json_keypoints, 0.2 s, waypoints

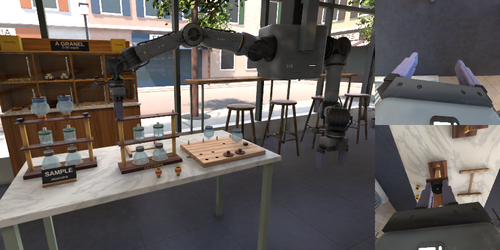R 107 -920 985, 0 -1 -100, -96 -29 0, 26. L 390 -50 772, 0 0 -100, 0 100 0, 94. Base. Camera 1110 -818 1181, -95 20 -25, 21 98 -2
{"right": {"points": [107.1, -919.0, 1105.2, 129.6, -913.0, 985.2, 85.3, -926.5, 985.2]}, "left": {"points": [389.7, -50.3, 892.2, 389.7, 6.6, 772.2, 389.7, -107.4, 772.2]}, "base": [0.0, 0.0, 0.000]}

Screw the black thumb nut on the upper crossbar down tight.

{"right": {"points": [107.2, -917.5, 1105.2, 125.0, -921.1, 985.3, 89.5, -915.5, 985.2]}, "left": {"points": [389.1, -49.8, 891.9, 389.1, 7.2, 772.0, 389.1, -106.8, 771.9]}, "base": [0.1, 0.0, 0.001]}
